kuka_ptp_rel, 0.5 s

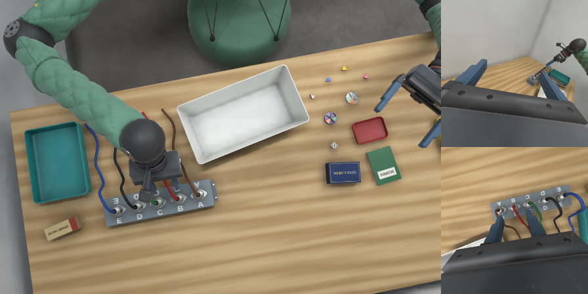R joints 69 70 -46 108 -108 95 39, 771 -525 207, 43 -7 -90, -16 -99 1, 46. L joints 57 27 -29 111 -110 52 1, 826 14 343, 51 -86 -7, -86 -51 3, 110. Torso joints 497. Camera 821 -398 1105, -11 4 -99, 34 94 0

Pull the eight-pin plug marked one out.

R: PTP_REL {A1 -0.44, A2 -0.12, A3 -0.18, A4 -0.37, A5 -0.14, A6 -0.38, A7 -0.21}
R: GRIP(43.0)
